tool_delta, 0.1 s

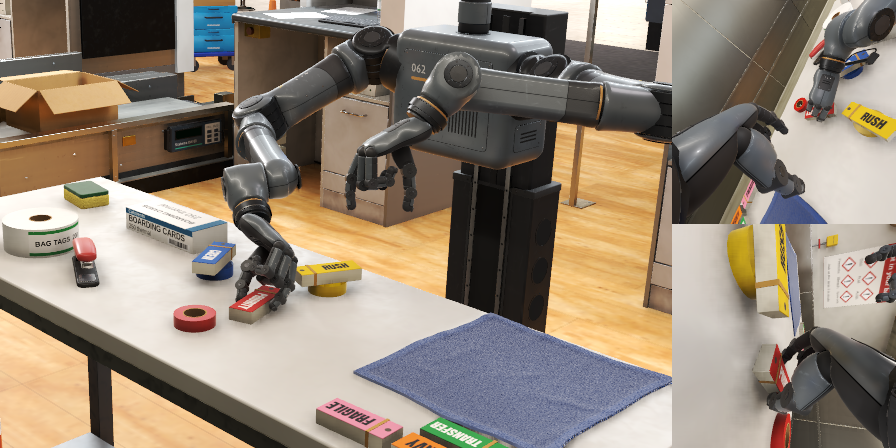R -103 639 1573, -29 72 -64, 84 -13 -53, 28, tips 17 14 124, 26 74 125, 6 44 75, -13 40 66. L 84 465 1549, -2 98 -18, 97 6 22, 48, tips 17 -2 124, 27 -90 125, 6 -44 75, -13 -40 67. Camera 662, 1 31 95, 100 -3 0

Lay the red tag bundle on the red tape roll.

R500500500500500500494t500503500i500494500m500500500r500500500 L500500500500500500501t500500500i500500500m500500499r500500500
